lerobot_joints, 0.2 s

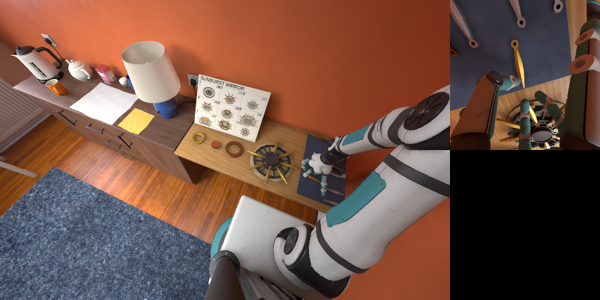R joints 10 28 126 0 26 -117, 467 -68 63, 0 0 -100, -30 95 0, 38, tips 0 -27 146, 113 -37 129, 16 22 147, -16 22 147, -109 -35 133. Torso joints 710. Base. Camera 3 213 830, 46 20 -87, 40 -91 0
{"j1.pos": 9.5, "j2.pos": 27.7, "j3.pos": 126.3, "j4.pos": 0.0, "j5.pos": 25.9, "j6.pos": -116.8, "grip.pos": 24, "thumb_x.pos": 0.0, "thumb_y.pos": -26.8, "thumb_z.pos": 146.4, "index_x.pos": 112.8, "index_y.pos": -36.7, "index_z.pos": 129.2, "middle_x.pos": 15.9, "middle_y.pos": 22.1, "middle_z.pos": 147.1, "ring_x.pos": -16.2, "ring_y.pos": 22.1, "ring_z.pos": 146.9, "little_x.pos": -108.8, "little_y.pos": -35.2, "little_z.pos": 132.9, "t1.pos": 710.4, "forward.pos": 0.0, "left.pos": 0.0, "turn_left.pos": 0.0}

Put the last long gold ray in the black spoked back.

{"j1.pos": 12.1, "j2.pos": 28.2, "j3.pos": 125.9, "j4.pos": -0.1, "j5.pos": 25.9, "j6.pos": -140.4, "grip.pos": 24, "thumb_x.pos": 0.0, "thumb_y.pos": -26.9, "thumb_z.pos": 146.4, "index_x.pos": 112.8, "index_y.pos": -36.7, "index_z.pos": 129.3, "middle_x.pos": 15.5, "middle_y.pos": 21.6, "middle_z.pos": 147.0, "ring_x.pos": -15.7, "ring_y.pos": 21.5, "ring_z.pos": 146.9, "little_x.pos": -112.9, "little_y.pos": -36.5, "little_z.pos": 128.8, "t1.pos": 710.3, "forward.pos": -0.1, "left.pos": 0.0, "turn_left.pos": 0.0}
